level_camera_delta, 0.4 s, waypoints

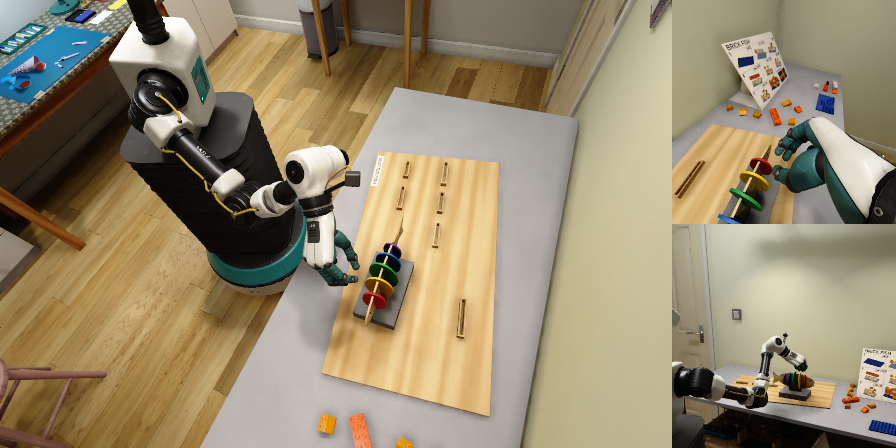R -59 660 302, 46 87 -19, -38 0 -93, 12, tips 15 33 124, 24 60 125, 7 60 125, -10 40 66, -21 39 60. Base. Camera 864, -12 84 53, 99 14 0

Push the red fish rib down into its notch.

R500490500500494500528t500482500i500518500m500517500r500500500l500500500 B500500500
